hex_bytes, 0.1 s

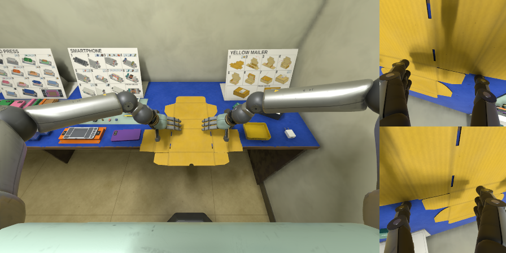R 147 606 471, -24 88 42, -97 -23 -7, 126, tips 0 -75 145, 23 74 147, 0 74 147, -23 74 147. L -128 608 472, 23 88 42, -97 23 6, 126, tips 0 76 145, 23 -74 147, 0 -74 147, -23 -74 147. Base. Head 0 52. Camera 642, 0 79 61, 100 0 0

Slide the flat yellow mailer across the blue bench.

800800800800800800000800800800800800800800800800800800800800800800800800800000800800800800800800800800800800800800800800800800800
